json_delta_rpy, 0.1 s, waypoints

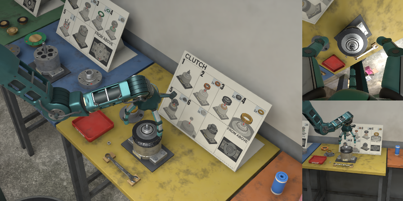R 570 43 1004, 0 0 -100, -54 -84 0, 134, tips 0 -75 153, 65 38 153, -65 38 153. Camera 442 -976 2177, 10 69 -72, 99 -14 0

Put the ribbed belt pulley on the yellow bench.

{"arm": {"position": {"x": 0.1, "y": 0.0, "z": -11.1}, "grip": 0.88, "thumb": {"thumb_x": 0.0, "thumb_y": 4.0, "thumb_z": 0.0}, "index": {"index_x": -3.0, "index_y": -2.0, "index_z": 0.0}, "middle": {"middle_x": 2.0, "middle_y": -1.0, "middle_z": 0.0}}}
